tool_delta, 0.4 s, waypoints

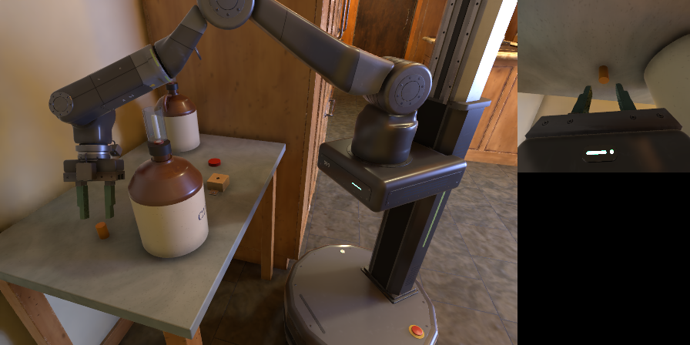R -363 396 506, 2 89 -46, 100 0 5, 44. Camera 460, 0 50 87, 100 0 0

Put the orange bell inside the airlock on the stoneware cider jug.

R511501523500500500500
